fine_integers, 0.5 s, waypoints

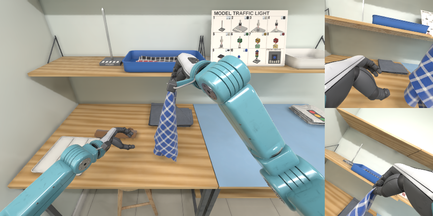R 587 -39 1242, 58 30 -76, 79 1 61, 0, tips 13 41 125, 20 50 125, 3 49 125. L 580 136 965, 31 -74 -60, -95 -29 -14, 50, tips 15 -14 124, 21 -79 126, 4 -79 125. Base. Head 0 34. Camera 139 0 1433, 83 0 -56, 0 -100 0
58749,-3946,124198,18245,20381,9531,0,1252,4059,12510,1986,4983,12534,315,4852,12517,58012,13640,96473,19401,-15457,10921,4998,1489,-1428,12416,2107,-7912,12564,432,-7940,12547,0,0,0,6,5996

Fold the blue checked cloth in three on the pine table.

58747,-3950,124203,18244,20378,9523,0,1646,5827,11881,1980,3951,12106,407,4413,12260,56565,15428,97313,18654,-13574,11534,5013,1500,-1398,12416,2102,-7974,12561,436,-7949,12543,-8,-1,0,28,5999
